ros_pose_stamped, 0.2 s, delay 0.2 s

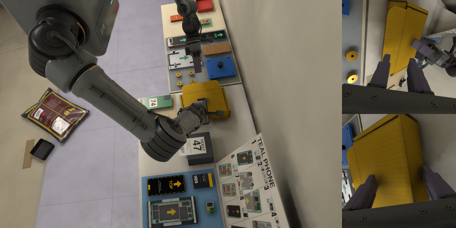R 395 -30 838, 23 57 -79, 18 -82 -54, 86. L 349 148 914, 16 -74 -65, 14 -64 76, 34. Base. Camera 415 -652 1868, -16 50 -85, 99 9 -13
right_pose: {position: {x: 0.3949, y: -0.0295, z: 0.8383}, orientation: {x: -0.945, y: -0.053, z: -0.137, w: 0.292}}
right_gripper: {position: 0.0861}
left_pose: {position: {x: 0.3493, y: 0.1480, z: 0.9142}, orientation: {x: 0.903, y: 0.099, z: 0.042, w: 0.415}}
left_gripper: {position: 0.0339}
base: {forward: 0.0000, left: 0.0000, turn_left: 0.000}

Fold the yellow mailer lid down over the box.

right_pose: {position: {x: 0.3956, y: -0.0319, z: 0.8646}, orientation: {x: -0.944, y: -0.051, z: -0.136, w: 0.298}}
right_gripper: {position: 0.0860}
left_pose: {position: {x: 0.3502, y: 0.1494, z: 0.9211}, orientation: {x: 0.805, y: 0.084, z: 0.059, w: 0.585}}
left_gripper: {position: 0.0360}
base: {forward: -0.0001, left: -0.0001, turn_left: 0.000}
